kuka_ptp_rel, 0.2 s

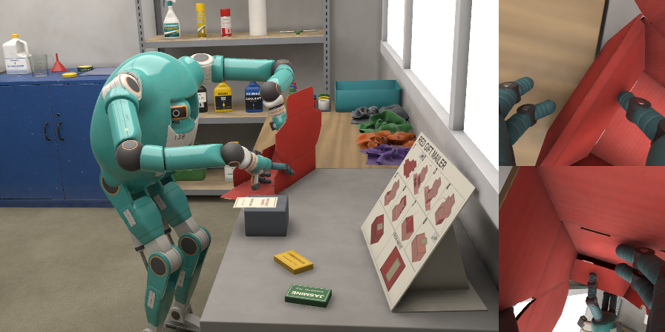R joints 60 57 -39 90 -69 47 10, 573 -104 840, 23 83 -51, -94 5 -34, 73, tips 0 -46 145, 12 44 147, -12 45 147. L joints 97 52 -73 109 -115 86 20, 529 106 852, 33 6 -94, 48 -87 11, 79, tips 0 48 146, 12 -60 147, -12 -35 140. Torso joints 416. Base. Camera 1409 -1762 1463, -47 83 -30, 88 48 -4

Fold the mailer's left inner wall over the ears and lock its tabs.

R: GRIP(83.9)
L: PTP_REL {A1 0.40, A2 0.49, A3 -2.08, A4 1.57, A5 -4.47, A6 -2.09, A7 -7.38}
L: GRIP(75.4)
L: SET_thumb({thumb_x 0.0, thumb_y -1.5, thumb_z -0.8})
L: SET_index({index_x 0.0, index_y 1.0, index_z -0.4})
L: SET_middle({middle_x 0.0, middle_y -0.1, middle_z -1.5})
